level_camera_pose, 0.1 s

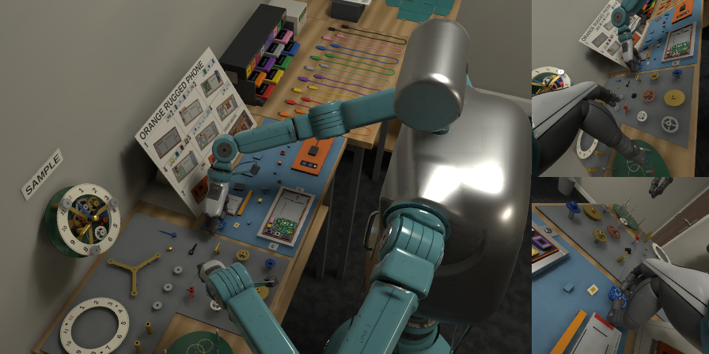R -142 1250 980, 0 100 0, -37 0 -93, 10, tips 17 29 107, 18 63 108, 6 44 67. L -111 1103 668, 0 100 0, 50 0 -87, 96, tips 15 12 123, 21 -106 124, 4 -106 125. Base. Camera 1253, -1 73 68, 100 1 0
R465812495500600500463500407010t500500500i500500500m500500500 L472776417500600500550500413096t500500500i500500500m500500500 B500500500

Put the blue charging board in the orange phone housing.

R466810496500600500463500407000t500502498i500496498m500500498
